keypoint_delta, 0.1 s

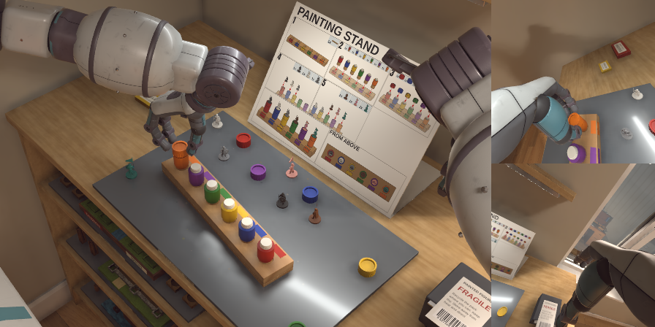R 325 596 623, 9 99 9, 82 -12 56, 119, tips 21 -14 152, 30 130 154, 6 130 155. L -133 894 976, 0 100 0, 90 0 -45, 32, tips 22 -33 154, 33 -84 155, 9 -85 154. Camera 997, 0 70 72, 100 0 0

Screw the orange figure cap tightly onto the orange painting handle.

R500500500t500500500i500500500 L500500500482500509518500491t500497500i500507500m500507500
